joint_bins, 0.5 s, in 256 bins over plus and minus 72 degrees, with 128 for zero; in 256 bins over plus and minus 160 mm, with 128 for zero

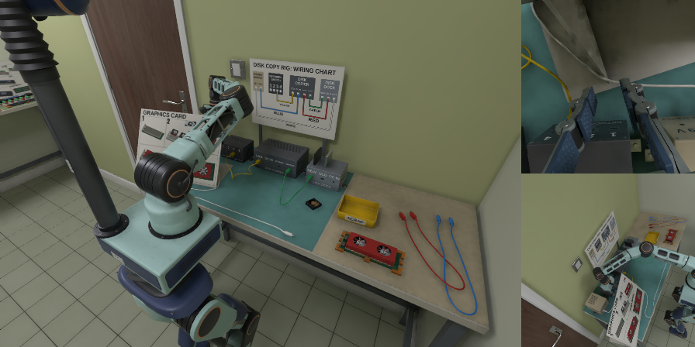R joints 2 75 75 61 -58 96 -134, 525 279 949, -28 -5 -96, -18 98 0, 34. Torso joints 381. Base. Camera -301 -499 1527, 70 45 -56, 53 -85 -2

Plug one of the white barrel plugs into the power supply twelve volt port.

127 130 126 129 127 126 124 63 128 128 128 128
